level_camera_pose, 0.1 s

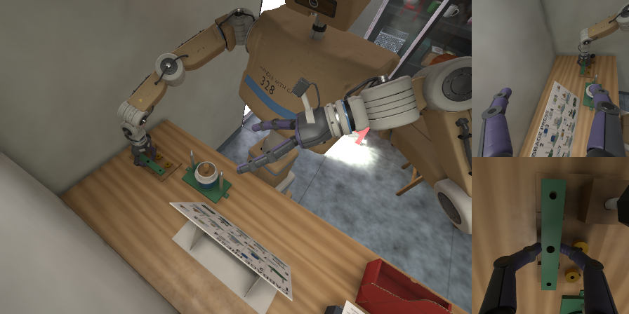R -324 865 579, 0 100 0, 58 0 81, 23, tips 0 -20 145, 0 20 146. L 63 343 281, -81 58 6, 26 26 93, 126, tips 0 75 146, 0 -74 147. Base. Camera 902, 7 81 59, 100 -9 0
R419716395500600500558500581023t500500500i500500500 L516586320419558506526526593126t500500500i500500500 B500500500

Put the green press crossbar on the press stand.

R420706394500600501558500581009t500525489i500465482
